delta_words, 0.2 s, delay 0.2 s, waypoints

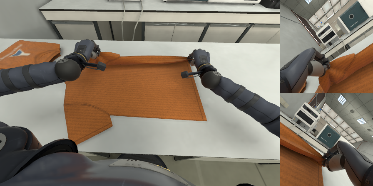R 286 386 507, 3 69 72, 2 -72 69, 0, tips 15 38 125, 22 52 126, 3 51 126, -12 46 122, -27 49 110. L -213 324 467, 2 76 65, -3 65 -76, 0, tips 20 -50 121, 22 -59 127, 5 -47 123, -12 -47 122, -27 -49 110. Base. Head 12 55. Camera 436, 0 82 57, 100 0 0

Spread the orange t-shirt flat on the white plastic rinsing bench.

R down 7 near 8 tipaway 1t505537481i496476488m502490494r500501500l500500500 L left 1 down 23 near 19 tipaway 0t500479487i497525489m500504498r500500500l500500500 B500500500 E497500
